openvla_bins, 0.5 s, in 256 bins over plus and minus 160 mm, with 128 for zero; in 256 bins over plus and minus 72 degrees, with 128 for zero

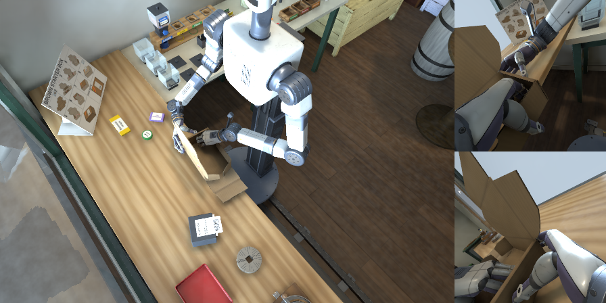R -193 -47 1639, 76 65 -5, -60 67 -43, 96, tips 14 -22 119, 21 106 124, 4 106 125, -12 107 121, -28 104 102. L -97 -59 1688, -12 32 94, 99 12 9, 72, tips 15 -4 126, 16 -85 127, 4 -97 126, -12 -95 121, -28 -95 107. Base. Camera 2244, 2 -51 -86

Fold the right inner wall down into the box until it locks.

121 120 132 128 128 128 225 128 134 129 128 128 128 128 128 128 128 128 128 128 128 128 134 141 132 128 128 128 229 128 132 127 128 125 127 128 127 128 128 126 128 128 127 127 128 128 128
